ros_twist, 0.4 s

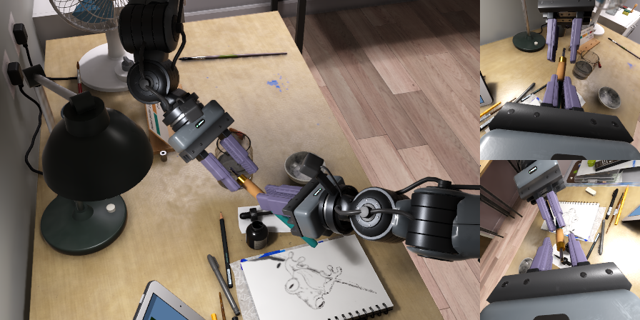R 436 37 162, -40 68 -61, 92 33 -23, 33. L 409 89 145, 38 -80 -46, -90 -43 -1, 12. Base. Camera 690 576 799, -30 -64 -71, -90 44 -1

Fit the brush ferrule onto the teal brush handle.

right_twist: {linear: {x: 0.011, y: -0.018, z: 0.023}, angular: {x: 0.00, y: 0.00, z: 0.00}}
right_gripper: {position: 0.042}
left_twist: {linear: {x: 0.000, y: 0.000, z: 0.000}, angular: {x: 0.00, y: 0.00, z: 0.00}}
left_gripper: {position: 0.000}
cmd_vel: {linear: {x: 0.000, y: 0.000}, angular: {z: 0.000}}
